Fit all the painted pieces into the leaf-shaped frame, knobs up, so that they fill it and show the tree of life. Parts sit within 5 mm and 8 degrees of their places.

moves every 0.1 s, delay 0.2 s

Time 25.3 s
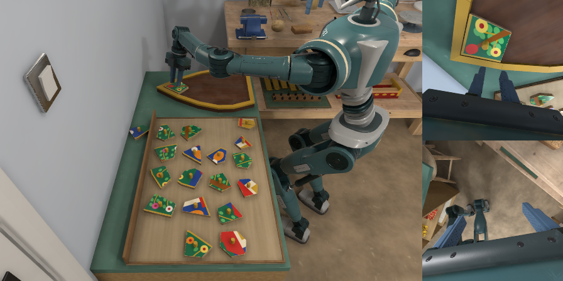C545 R622632601500600500568500573110e696580589 L459682514485597480581500441028e507626458

L500501436506482497500
L500501436505482497500
L500501436505482497500
L500501437505482498500
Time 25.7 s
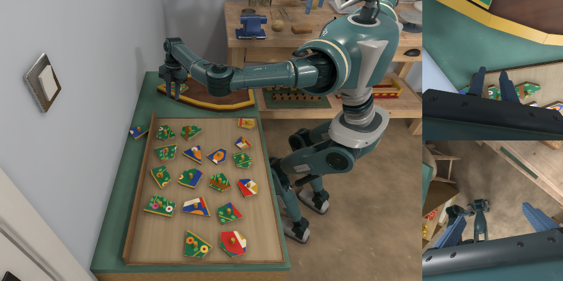C545 R622632602500600500568500573110e696580589 L460682486493599485593501463028e508626432

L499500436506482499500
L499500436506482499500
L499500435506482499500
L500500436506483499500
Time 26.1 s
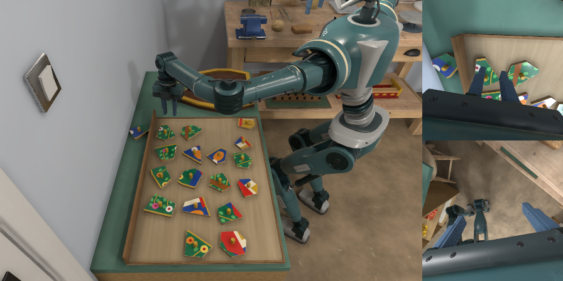C545 R622632602500600500568500573110e696580589 L459682460499600492599500489028e516625411

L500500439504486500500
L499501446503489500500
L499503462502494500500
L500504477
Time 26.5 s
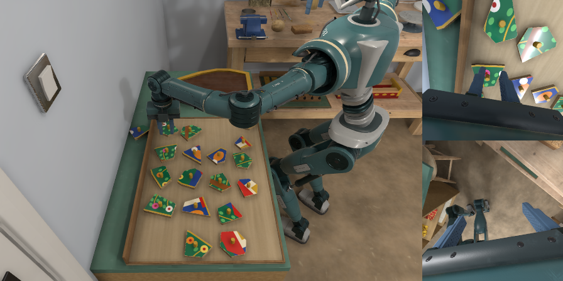C545 R622632601500600500568500573110e696580589 L459682431500600499599500513028e526622398

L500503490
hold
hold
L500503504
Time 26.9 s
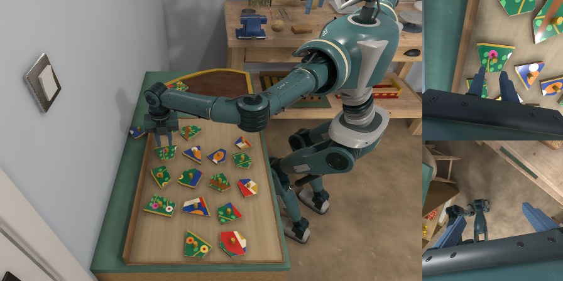C545 R622632601500600500568500573110e696580589 L459683425500600500599500515028e528621396

L500508508
L500518509
L500526507
L500526503
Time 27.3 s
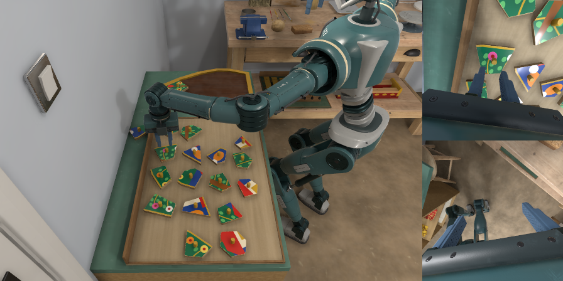C545 R622632601500600500568500573110e696580589 L459686427500600500599500515028e527622397

L500521501500500500472
L500511500
L500504500
hold
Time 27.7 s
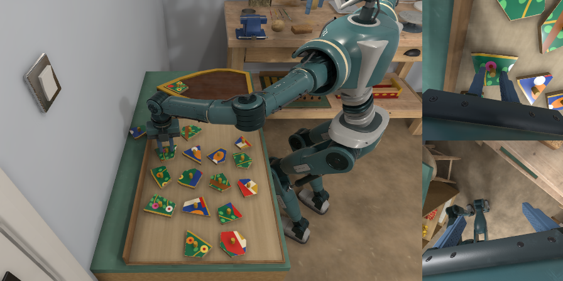C545 R622632601500600500568500573110e696580589 L459696429501600500599499515015e525623399

hold
hold
L500493501
L500483503
L502470514
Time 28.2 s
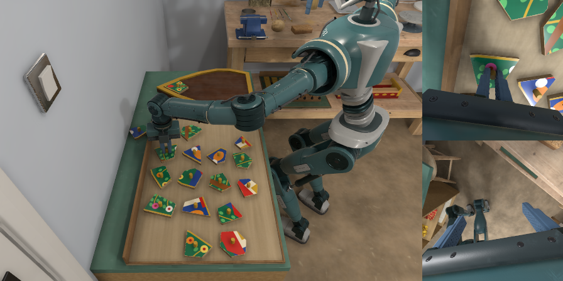C545 R622632601500600500568500573110e696580589 L459695429501600500599499515011e525623398

L504463528500499500500
L506470545500498500500
L507483558500497500500
L508494565500496500500e480503526
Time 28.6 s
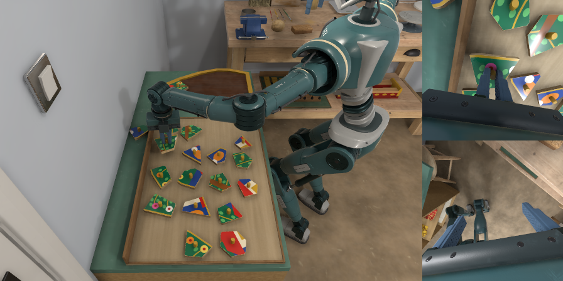C545 R622632601500600500568500573110e696580589 L460683437500600500599500516011e524623400

L509499566500495500500e479503531
L509500565500495500500e480503534
L509500566500495500500e479503540
L508499567501495500500
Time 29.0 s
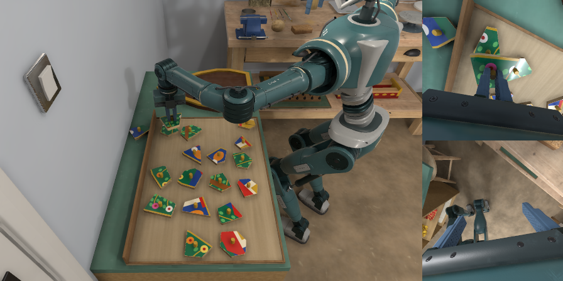C545 R622632601500600500568500573110e696580589 L464681463500600500598500522011e516624413

L509500566501495500500
L509500565501495500500
L509500565500495500500
L509500565500494500500
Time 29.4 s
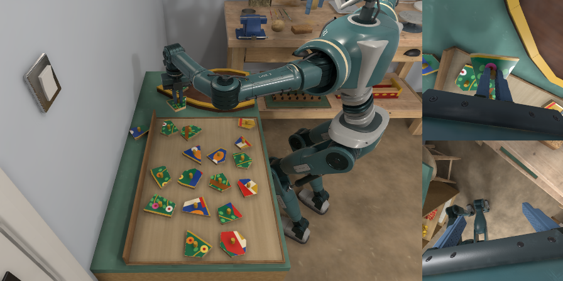C545 R622632601500600500568500573110e696580589 L468681494500600500595499530011e509626432

L509499565500494501500
L508499566501495501500
L508501565501496501500
L508506559500497500500
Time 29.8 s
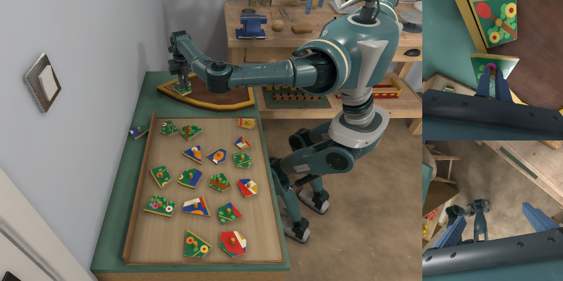C545 R622632601500600500568500573110e696580589 L471681518500600500593500537011e507627456

L507512551
L503517531
L501518513501500501500
L499512502
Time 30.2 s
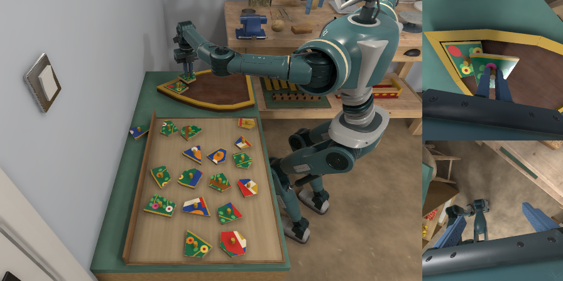C545 R622632602500600500568500573110e696580589 L474684542501600500592499540011e512628479

hold
hold
hold
L501501499500501500500
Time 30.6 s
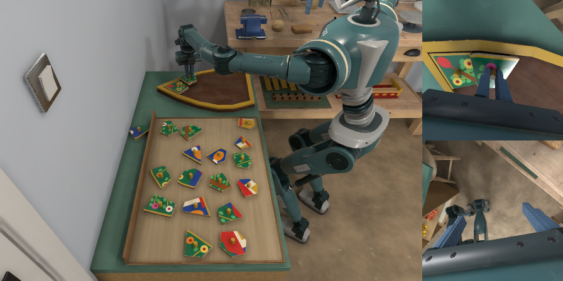C545 R622632602500600500568500573110e696580589 L474688543500600500592500540011e512629479

L501503499500502500500
L501504500
L500505500
L500506500
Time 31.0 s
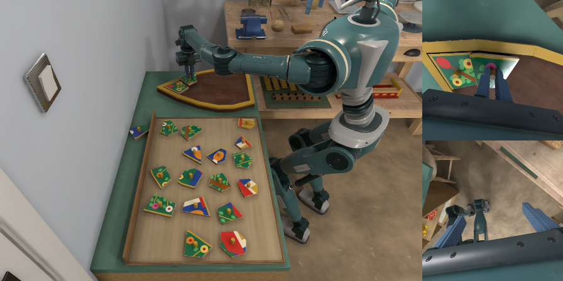C545 R622632601500600500568500573110e696580589 L474689543500600500592500539011e512630478

L500507500
L499506500
L498505500
L498503500
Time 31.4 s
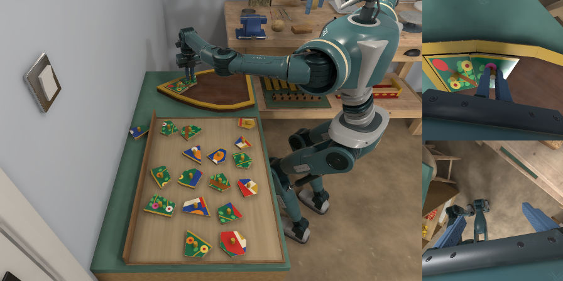C545 R622632601500600500568500573110e696580589 L474692543500600500592500539011e513631479

L499502500
hold
hold
L500500500500500500517
hold
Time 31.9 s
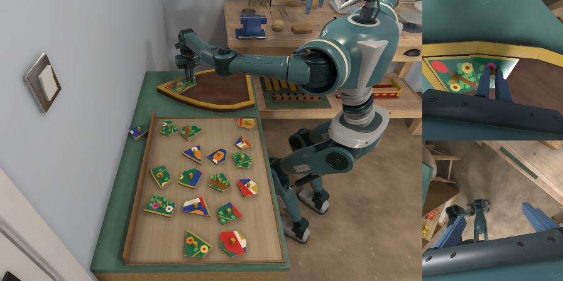C545 R622632601500600500568500573110e696580589 L474693543500600500592500539011e513632479

hold
hold
L500499500
L500492499
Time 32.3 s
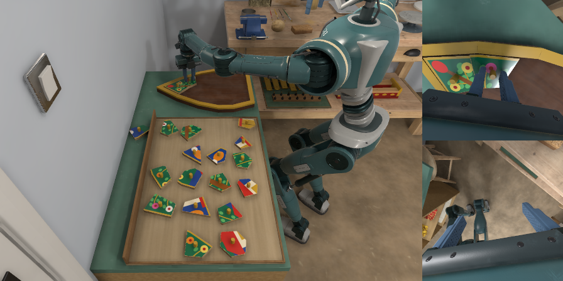C545 R622632601500600500568500573110e696580589 L474693543500600500592500539028e513632479

L499483495
L498474479
L497472460500498500500
L496481443500496500500
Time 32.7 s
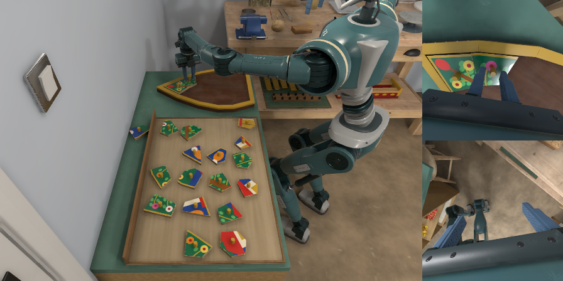C545 R622632602500600500568500573110e696580589 L473688541500600500592500539028e511629475

L497494435500494499500
L497501431499491499500
L496501429499489499500
L496501429500489499500
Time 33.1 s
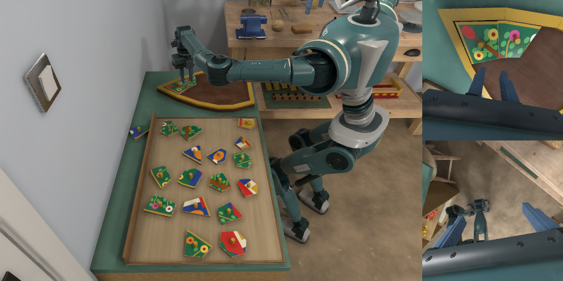C545 R622632602500600500568500573110e696580589 L472682518500600501590500544028e507627447

L496501430500489499500
L496501430499489499500
L496500430499489500500
L496500430500489500500
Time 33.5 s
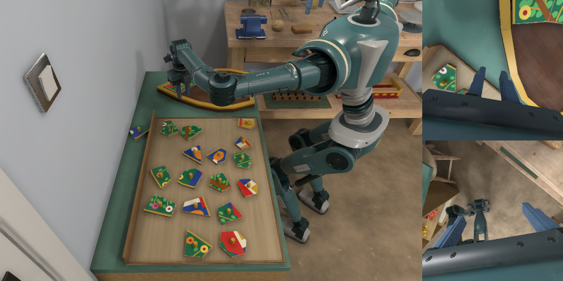C545 R622632601500600500568500573110e696580589 L470682485500600500580500560028e511626422

L496501431500490499500
L495501431500490499500
L495501430499489500500
L496500431499489500500
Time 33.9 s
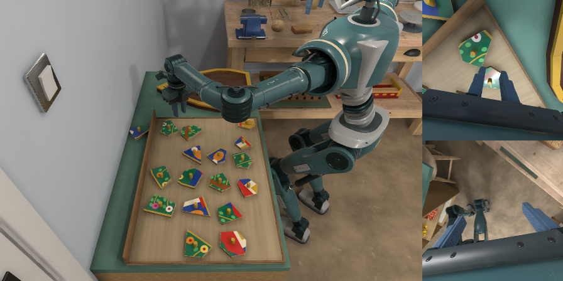C545 R622632602500600500568500573110e696580589 L468682455500600500570500572028e522623403

L496500430499489500500
L495500430500489500500
L496501431500489500500e520496481
L496500431500489500500e517499485
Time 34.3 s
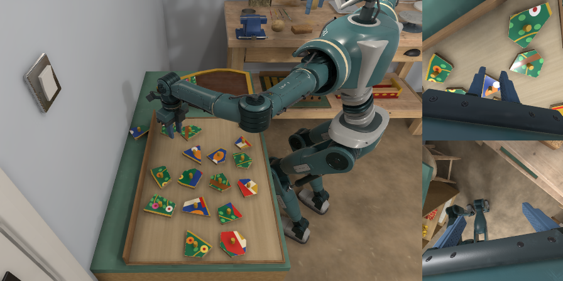C545 R622632601500600500568500573110e696580589 L467682426500600500557500582028e533619391

L496500431500490500500
L496500432499490500500
L496501431499490500500
L495500434499493500500
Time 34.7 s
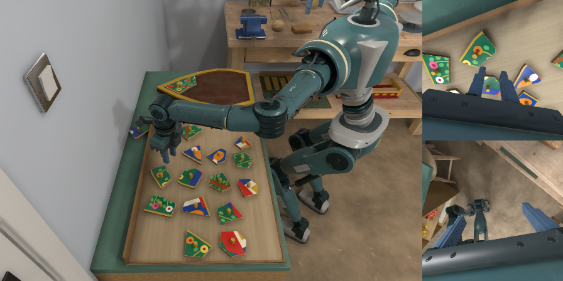C545 R622632601500600500568500573110e696580589 L466682401500600501546499589028e539618386

L496500439499495500500
L497502457
L498504474
L499503489
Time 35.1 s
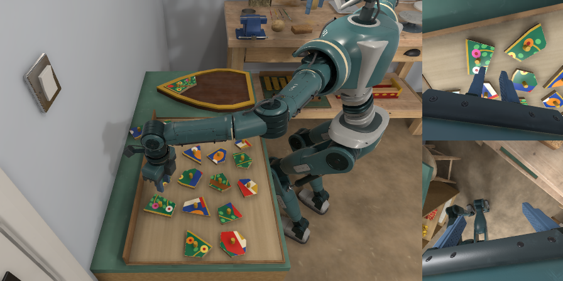C545 R622632601500600500568500573110e696580589 L464682374500600500537500593028e537619388

hold
L500500500
hold
L499501500
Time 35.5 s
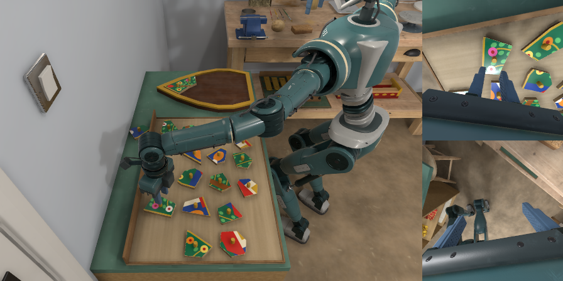C545 R622632601500600500568500573110e696580589 L464683370500600500537500593028e536619389

L496504502
L494509503
L493518503
L495527502
L497526501
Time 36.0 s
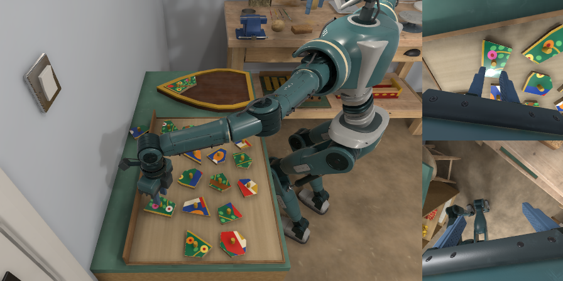C545 R622632602500600500568500573110e696580589 L462687370500600500537500593028e533620391

L499520500500500500472
L500512500
L500505500
hold
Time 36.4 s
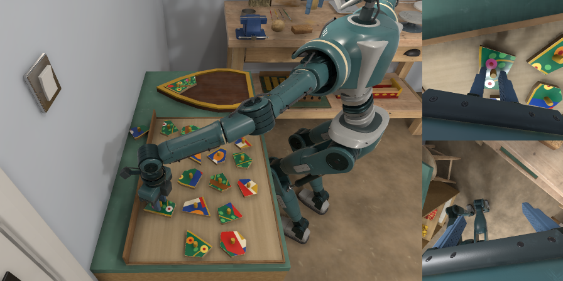C545 R622632601500600500568500573110e696580589 L461696371501600500537500593016e530622394

hold
hold
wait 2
L500492501
L500482504
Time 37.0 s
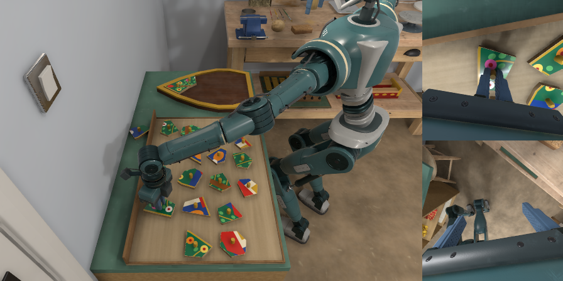C545 R622632601500600500568500573110e696580589 L461696371500600500537500593011e530622394

L502470515
L504463530
L505471547e516495486
L506484560501501500500e510500492
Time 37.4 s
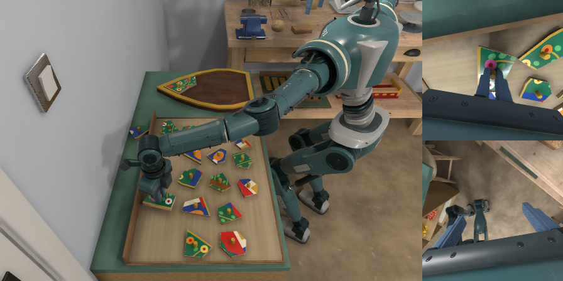C545 R622632601500600500568500573110e696580589 L462683379500600499537501593011e535619389

L507495567501503500500
L508499567500504499500
L508501569501504499500
L507501568501504499500
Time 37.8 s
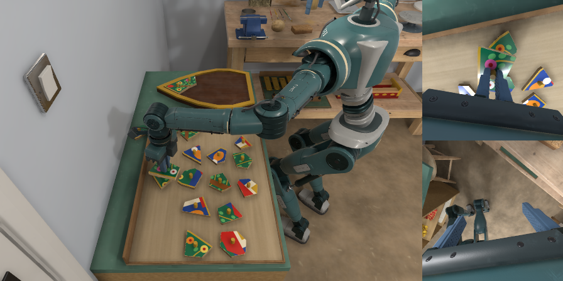C545 R622632601500600500568500573110e696580589 L464680403500600499540501592011e537619387

L507501569501504500500
L508500568500504500500
L508500568500504500500
L507500567501504499500
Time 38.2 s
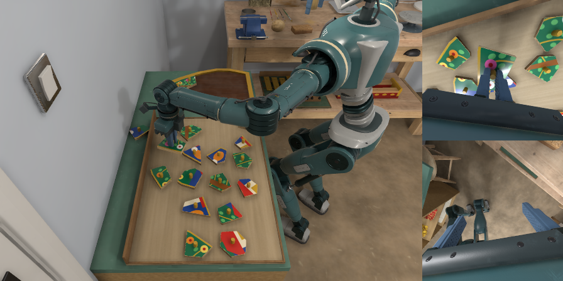C545 R622632601500600500568500573110e696580589 L468681435500600499546501589011e531620393

L507500568501505499500
L507500568500505500500e473505533
L507499568500504501500
L507499567501504500500
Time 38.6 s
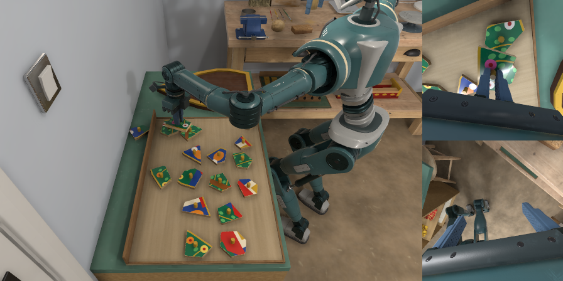C545 R622632601500600500568500573110e696580589 L470681460500600499551500586011e520623405

L508500567501504500500
L508500567500504500500
L507499567500504500500
L507501567500503500500
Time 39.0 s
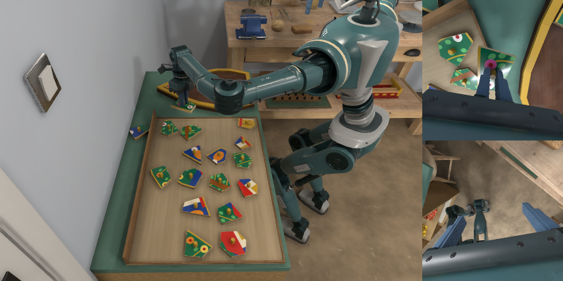C545 R622632601500600500568500573110e696580589 L474681491500600499556500583011e511626424

L506506562e491502553
L506512553501501501500
L504516534501501501500
L502519515
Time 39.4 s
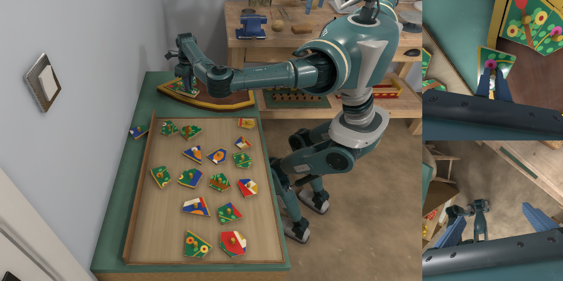C545 R622632602500600500568500573110e696580589 L476683514500600499558500581011e507627446

L500512503
L500505500
hold
hold
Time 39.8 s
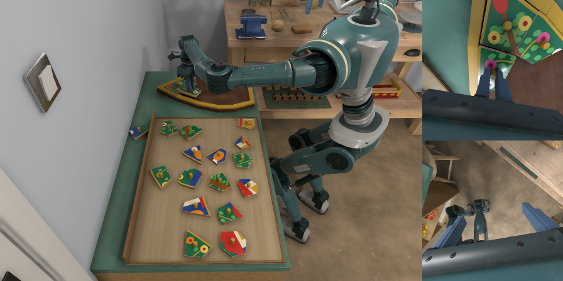C545 R622632601500600500568500573110e696580589 L476688518500600500559500581011e507629449

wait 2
L500501499500501500500
L501502499
L501504499500501500500
L501505500
L500506500
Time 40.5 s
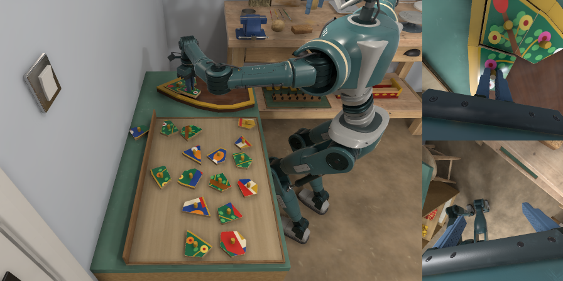C545 R622632601500600500568500573110e696580589 L477689517500600500559500581011e507630449

L499506500
L499506499
L498505499
L498504500
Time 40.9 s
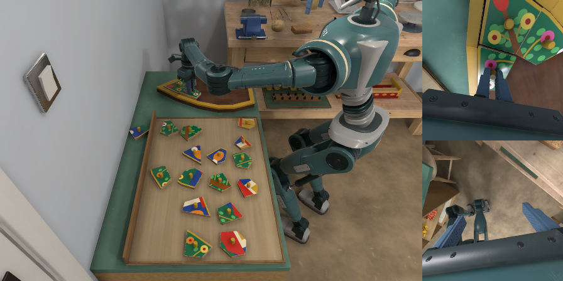C545 R622632601500600500568500573110e696580589 L476691517500600500560500580011e507631449

L498502500
L499501500
hold
hold
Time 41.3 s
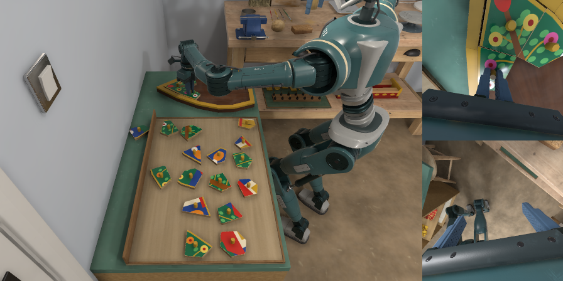C545 R622632602500600500568500573110e696580589 L476693517500600500560500580011e507631449

L500500500500500500517
hold
hold
hold
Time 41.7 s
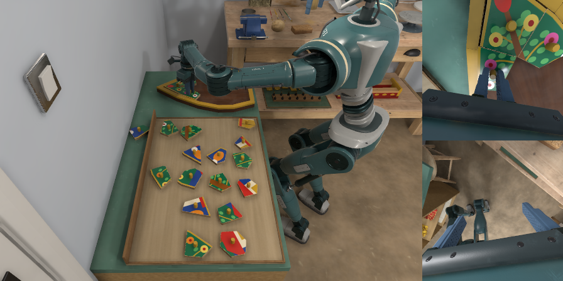C545 R622632601500600500568500573110e696580589 L476693517500600500560500580024e507631449

L500496500
L500489499
L501481490
L502473476500499500500
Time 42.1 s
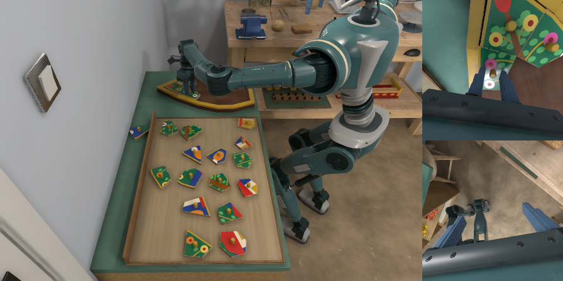C545 R622632602500600500568500573110e696580589 L476691517500600500560500580028e507630449

L503475460500498500500
L505486447500497499500
L506497439500496499500
L506501438500495499500
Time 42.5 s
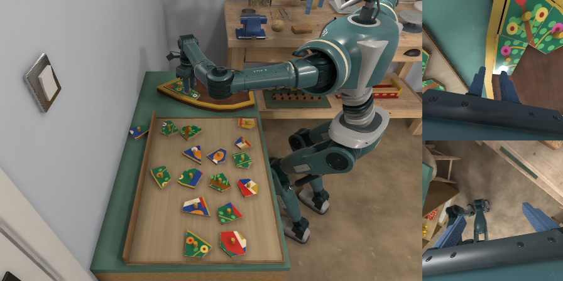C545 R622632602500600500568500573110e696580589 L477682502500600500558500582028e508627434

L506501437500495500500
L506500437500495500500
L506500439499495499500
L506501444499496499500
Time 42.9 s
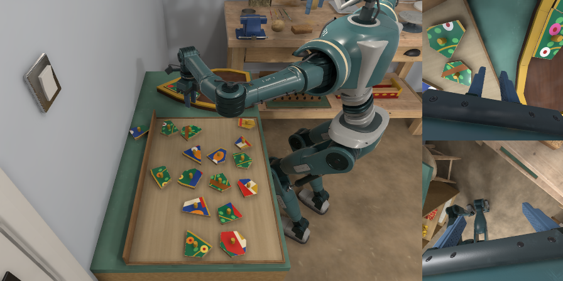C545 R622632602500600500568500573110e696580589 L480682475499600501552500586028e517625410

L504502456
L503504471
L502504486
L501502495
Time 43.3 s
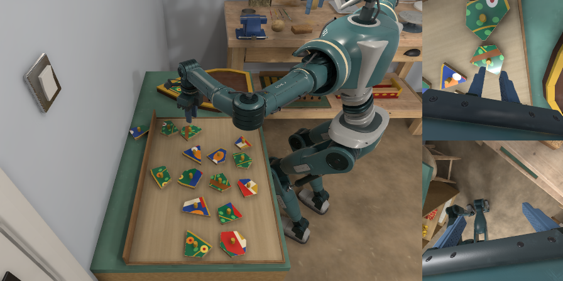C545 R622632601500600500568500573110e696580589 L482683457500600500549500587028e527622397

hold
hold
L496503502500499500500
L493508504
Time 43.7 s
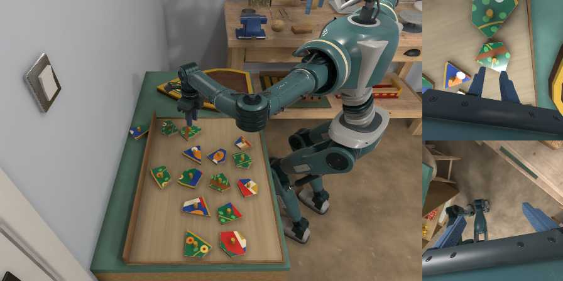C545 R622632601500600500568500573110e696580589 L482683455500600500549500587028e527622396

L493519504
L495527503
L497527502
L499521500500500500472
